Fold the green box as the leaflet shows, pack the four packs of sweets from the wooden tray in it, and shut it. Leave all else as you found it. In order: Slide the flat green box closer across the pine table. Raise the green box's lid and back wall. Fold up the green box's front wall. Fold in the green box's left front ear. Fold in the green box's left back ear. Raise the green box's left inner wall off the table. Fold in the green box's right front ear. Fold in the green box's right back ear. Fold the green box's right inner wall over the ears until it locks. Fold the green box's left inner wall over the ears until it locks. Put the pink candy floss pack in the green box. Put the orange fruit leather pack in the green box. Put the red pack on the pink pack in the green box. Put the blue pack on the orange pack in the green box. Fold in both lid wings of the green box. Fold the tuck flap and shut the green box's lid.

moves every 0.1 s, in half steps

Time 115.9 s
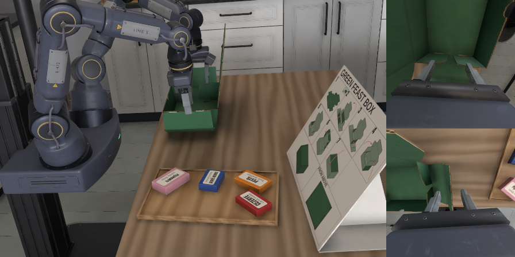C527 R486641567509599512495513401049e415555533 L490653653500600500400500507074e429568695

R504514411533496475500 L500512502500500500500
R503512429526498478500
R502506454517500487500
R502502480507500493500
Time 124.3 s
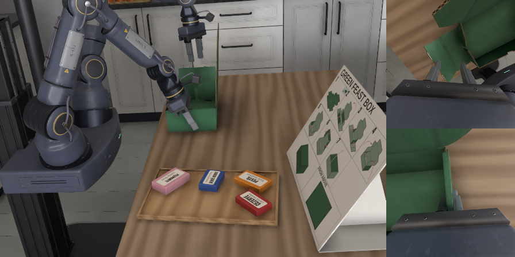C527 R489670594541591498493500400009e418557575 L492638676507599486444493417047e412560693

L514534580476448500500
R498504498 L516540582476452500500
L514542578476456500500e509532542
L509534561482468501500
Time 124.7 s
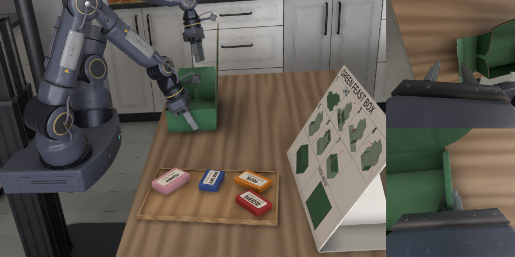C527 R489670594541591497494500400009e418557575 L495646693515595471478475406050e413565700

L505522538488480500500
L501508514496490499500
hold
hold
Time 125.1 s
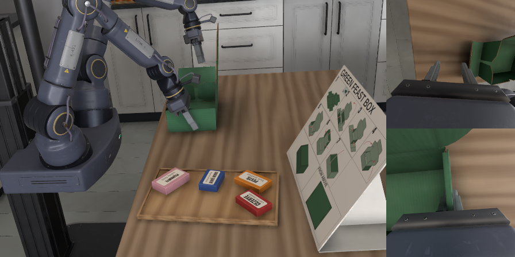C527 R489670594541591497493500400009e418557575 L496649699518593468488470405050e414567703

hold
L499504496494502499500
L499512492486504499505
L500524488473506501500
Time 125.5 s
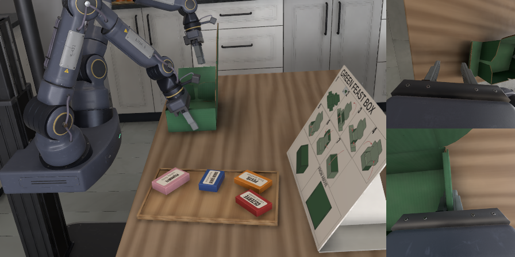C527 R489670594541591497493500400009e418557575 L496651698517591463486465407050e415569705

L501532482465508502500
L499538473467506502500
L497534461477504502500
L496512455494502501500
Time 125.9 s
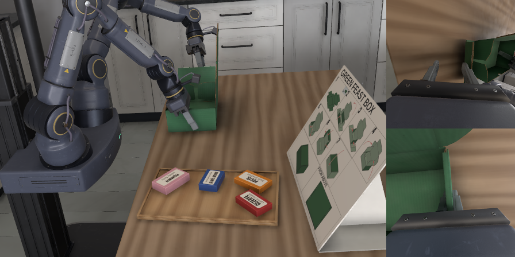C527 R489670594541591497494500400009e418557575 L497658693513581443483445418055e419578712

L496484455506500499500
L494466454511498498500
L494460454510498500500
L495462448508498499500
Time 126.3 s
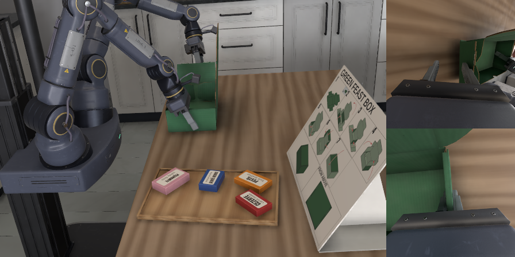C527 R489670594541591497493500400009e418557575 L496653683514584448483450415055e417571707

L494470444
L494478442
L495486440
L495494440
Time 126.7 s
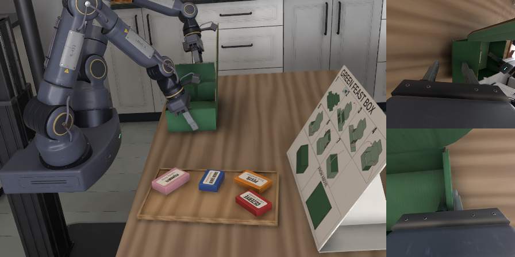C527 R489670594541591497493500400009e418557575 L495648671515585449484451414055e415566701

L494502442
L495512448
L496518455501500496500
L495520458503500492500
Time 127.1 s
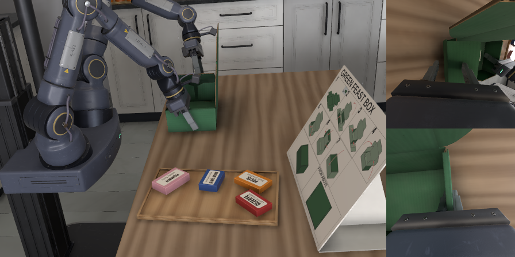C527 R489670594541591497493500400009e418557575 L494650660516585449483451414055e416565700

L493520462508498487495
L490516466521494486500
L487510471533490488490
L490508476537488486500
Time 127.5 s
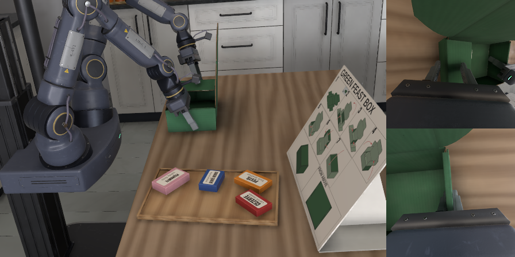C527 R489670594541591498494500400009e418557574 L493654652526589463484466407045e414560693

L493512484535488486493
L496516491533488486500
L498520498531488487490
L502526502525490488500
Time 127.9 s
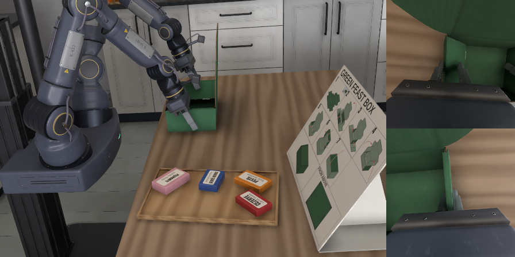C527 R488670594541591497493500400009e418557574 L492657651538592489490492401030e414556685

L500532500514494492489
L501532506507496497500
L499532504502498500490
L499538508500500502490
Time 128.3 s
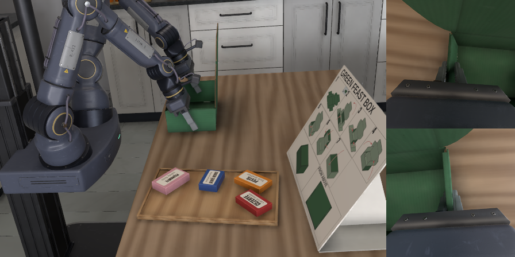C527 R488670594540591497493500400009e418557574 L493660652543590498493500400018e417556683

L497540504
L497536504500498502493e525514507
L498526502500500502495e521512506
L498524498499500504500
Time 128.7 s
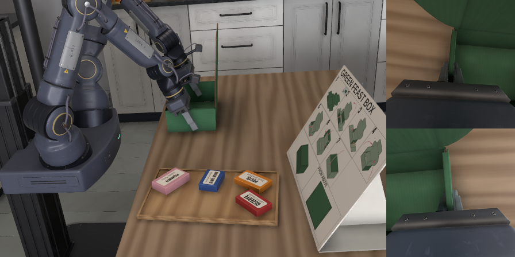C527 R488670594541591497493500400009e418557574 L493665654544590497493500400009e419557684

hold
L498522498
L498524500
L498520498
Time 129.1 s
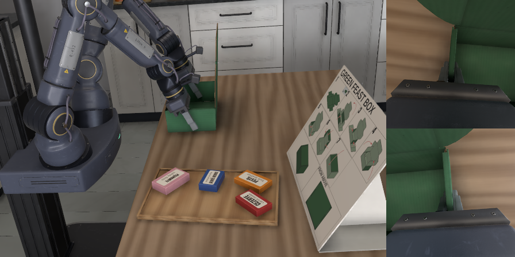C527 R488670594541591497493500400009e418557574 L493667654543590498493500400009e421558684

L498524498
L498524498
L498526498
L498526498
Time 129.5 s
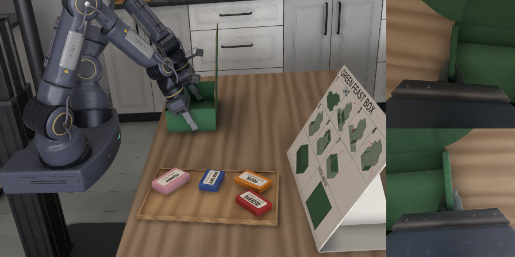C527 R488670594541591497493500400009e418557574 L493669654543590498493501400009e423559683

L498526498
L500524498498500500497
L500522498498500498506
hold
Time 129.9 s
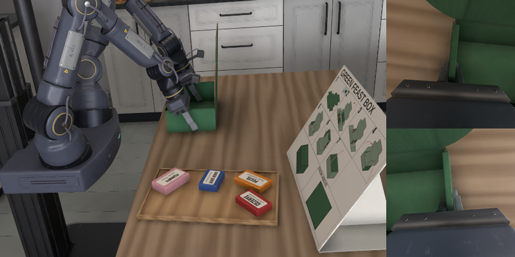C527 R488670594541591497493500400009e418557574 L492670654541591498494501400009e424559684

hold
hold
hold
hold
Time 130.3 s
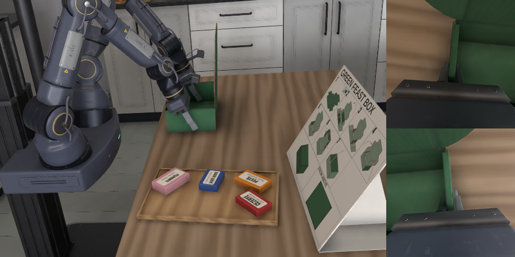C527 R488670594541591497493500400009e418557574 L492670654541591498493500400009e424559684

R504502499501500496505 L500514498
R502500498501500496511 L500508498
R500492500 L500502498
R494482499501500496520 L498496498499500496490
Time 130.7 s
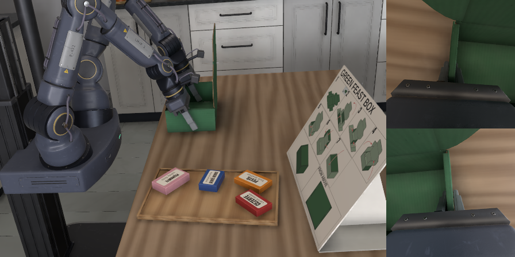C527 R488669594541591497493500400020e417557574 L492670653540591497493500400009e423559684

R482460499
R472440499498500498506
R463422493498498500500 L503498492
R461420481500494502507 L508498481
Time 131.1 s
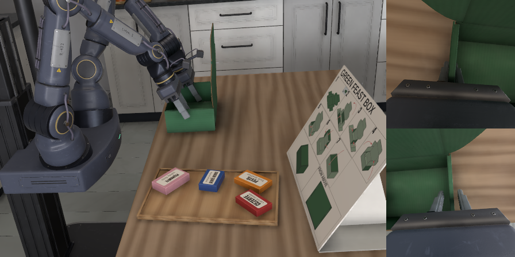C527 R482655593542591497495500400040e408551567 L492670652541591497493500400009e423559683

R466438453499486508500 L513498462
R473462424496478511507 L518498446
R482482399493470515500 L520500435
R484496385493464517507 L521498431
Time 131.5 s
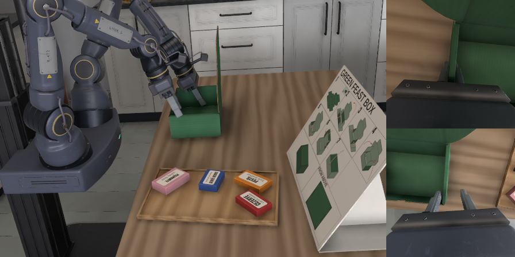C527 R477647576533594501514497401054e401548546 L496670640541591497493500400009e430560679

R488500378492462519500 L521498431
R488502378492462519507 L521498431
R487502380493462517500 L518498434500502498500
R487500380491462517507 L517498440
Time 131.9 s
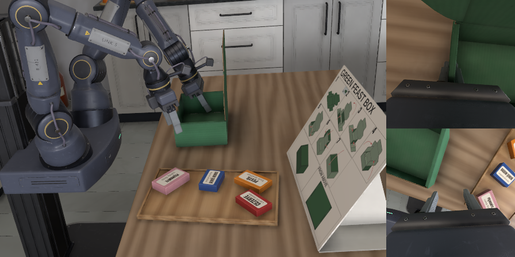C527 R474648549520598504541496409068e397550532 L501669625542591497493500400009e438563672

R486500375491462519500 L512498455
R487500380491462519506 L507500473
R489500384493464517500 L502500488
R489500394493466515503
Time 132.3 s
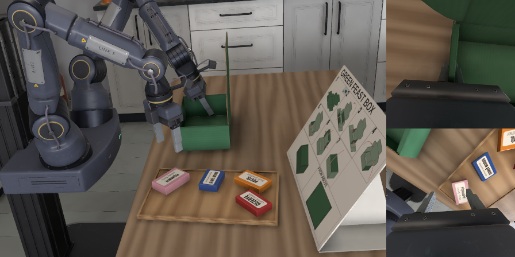C527 R472648523505600503565499424077e399552528 L503669620542591497493500400009e441564668

R492502421494474511500
R495500450495484507500
R496500479497492504500
hold
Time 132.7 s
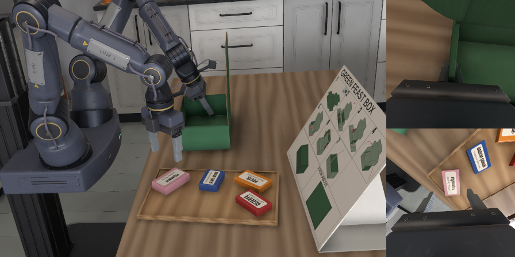C527 R471648514500600501573500431077e403553527 L503669620542591497493500400009e441564668

R500498502498500500500
hold
hold
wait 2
L502498502
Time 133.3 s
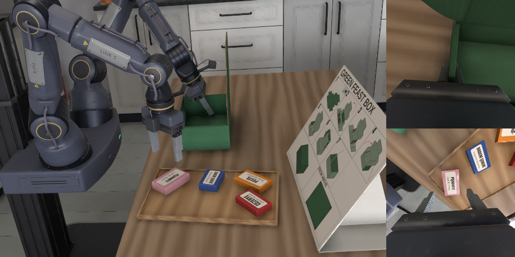C527 R471648514500600500573500431077e403553527 L503669620542591497493500400009e441564668

L501500504
hold
hold
hold
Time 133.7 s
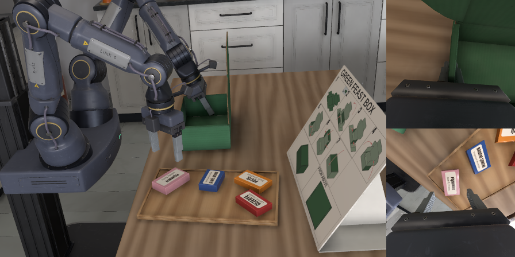C527 R471648514500600500573500431077e403553527 L503669620542591497493500400009e441564668

R498512500 L498496502500500498505
R500530500 L498494502500500498510
R500550500500498500500 L496490501
R500564502 L490482500500500500520e490496512
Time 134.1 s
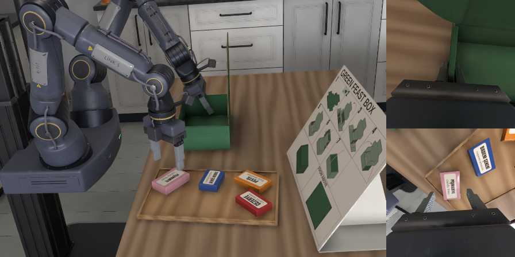C527 R471657514500600500573500432077e407553527 L502668621542591497493500400021e441564668

R500564502e545512508 L480462500
R500552500 L471442503500500500504
R498534500 L463422503
R498522502 L461416503
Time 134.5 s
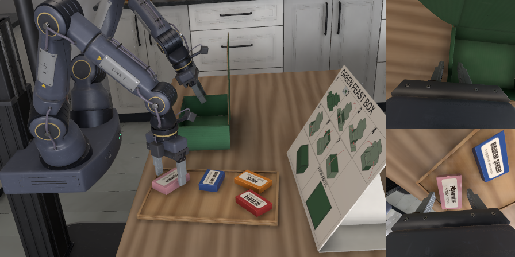C527 R471667513500600500573500432077e414556528 L496654621542591497493500400032e431559673

R498508502 L469436503
L480458500
L490480500
hold
